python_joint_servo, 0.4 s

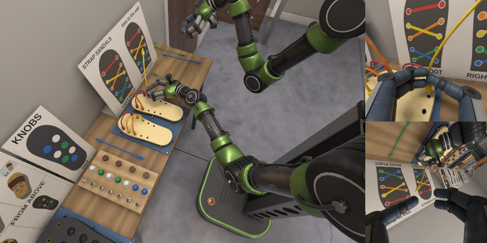R joints 29 13 130 28 -99 -117, 543 -282 1086, 44 72 -54, -64 67 37, 26, tips 0 -22 129, 12 21 131, -12 21 131. L joints -44 11 81 -51 -26 142, 636 -94 899, 94 30 -17, 27 -94 -19, 0, tips 0 10 130, 12 -5 131, -12 -5 131. Torso joints 597. Base. Camera 304 363 1586, 16 -46 -87, -93 -37 3
right.servo_j([0.501, 0.231, 2.262, 0.490, -1.721, -2.034])
right.gripper.move(0.026)
right.move_thumb(0.000, -0.022, 0.129)
right.move_index(0.012, 0.021, 0.131)
right.move_middle(-0.012, 0.021, 0.131)
left.servo_j([-0.767, 0.192, 1.409, -0.899, -0.459, 2.474])
left.gripper.move(0.000)
left.move_thumb(0.000, 0.010, 0.130)
left.move_index(0.012, -0.005, 0.131)
left.move_middle(-0.012, -0.005, 0.131)
torso.move(0.597)
base.move(0.000, 0.000, 0.000)

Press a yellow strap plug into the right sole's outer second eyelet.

right.gripper.move(0.027)
left.servo_j([-0.774, 0.190, 1.349, -1.140, -0.416, 2.671])
left.move_thumb(0.000, 0.006, 0.128)
left.move_index(0.012, -0.002, 0.129)
left.move_middle(-0.012, -0.002, 0.129)
